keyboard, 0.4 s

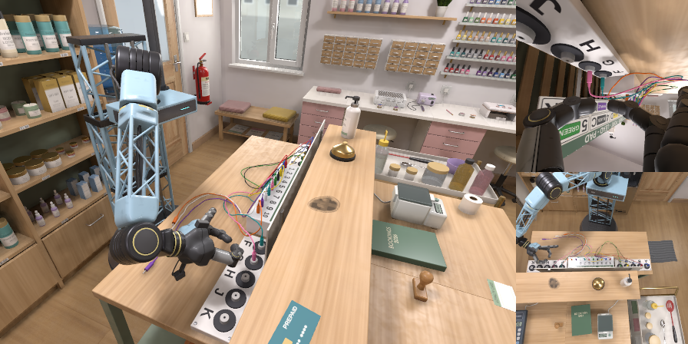R -46 580 552, 69 51 52, -61 1 79, 16, tips 0 -21 158, 30 124 157, 0 18 160, -30 124 158. Camera 682, 2 52 85, 100 -4 0

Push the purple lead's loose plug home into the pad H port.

> a70 r17 w8 k13 q9 j12 x2 thumb 0 1 0 index 0 1 0 middle 0 -2 -1
